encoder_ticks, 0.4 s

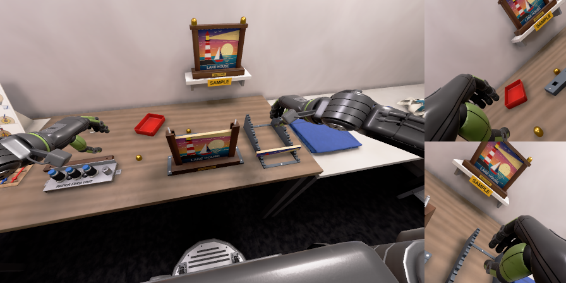R joints 91 84 -82 134 50 -61 59, 458 -299 229, 33 1 -94, 94 3 33, 20, tips 15 30 125, 21 65 126, 4 64 125, -13 65 122, -27 67 109. L joints 86 89 -83 133 50 -42 49, 457 290 223, 41 -10 -91, -88 21 -42, 49, tips 14 -15 124, 20 -78 126, 4 -79 125, -12 -79 122, -28 -81 109. Torso joints 435. Base. Camera 99 -12 552, 66 -10 -74, -15 -99 0
3079,3000,1112,3574,2615,1356,2723,20,15,30,125,21,65,126,4,64,125,-13,65,122,-27,67,109,3031,3064,1100,3565,2616,1570,2609,49,14,-15,124,20,-78,126,4,-79,125,-12,-79,122,-28,-81,109,435,0,0,2048

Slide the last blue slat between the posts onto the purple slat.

2949,3084,1031,3524,2449,1561,2757,20,15,30,124,21,65,126,4,64,125,-13,64,122,-28,67,109,3031,3064,1100,3565,2615,1569,2609,49,15,-15,124,20,-78,126,4,-79,125,-12,-79,122,-28,-81,109,435,0,0,2048
